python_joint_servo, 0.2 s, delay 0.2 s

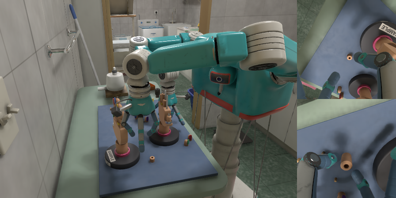R joints 88 33 -85 115 85 -79 83, 340 -53 42, 0 -1 -100, 96 29 -1, 28, tips 0 -21 123, 93 0 111, 0 21 123, -95 0 110. L joints 108 44 -103 70 -62 78 20, 569 191 169, 0 0 -100, 93 -36 0, 35, tips 0 24 123, 96 0 108, 0 -24 123, -96 0 108. Torso joints 391. Base. Camera 767 699 526, -37 -83 -41, -91 41 -1
right.servo_j([1.528, 0.573, -1.486, 2.003, 1.477, -1.370, 1.445])
right.gripper.move(0.028)
right.move_thumb(0.000, -0.021, 0.123)
right.move_index(0.093, 0.000, 0.111)
right.move_middle(0.000, 0.021, 0.123)
right.move_ring(-0.095, 0.000, 0.110)
left.servo_j([1.877, 0.760, -1.794, 1.214, -1.090, 1.353, 0.348])
left.gripper.move(0.035)
left.move_thumb(0.000, 0.024, 0.123)
left.move_index(0.096, 0.000, 0.108)
left.move_middle(0.000, -0.024, 0.123)
left.move_ring(-0.096, 0.000, 0.108)
torso.move(0.391)
base.move(0.000, 0.000, 0.000)

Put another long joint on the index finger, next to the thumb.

right.servo_j([1.523, 0.572, -1.491, 2.002, 1.469, -1.367, 1.446])
right.gripper.move(0.014)
right.move_thumb(0.000, -0.013, 0.123)
right.move_index(0.096, 0.000, 0.109)
right.move_middle(0.000, 0.014, 0.123)
right.move_ring(-0.096, 0.000, 0.109)
left.gripper.move(0.034)
left.move_index(0.096, 0.000, 0.109)
left.move_ring(-0.096, 0.000, 0.109)
base.move(0.000, 0.000, -0.001)
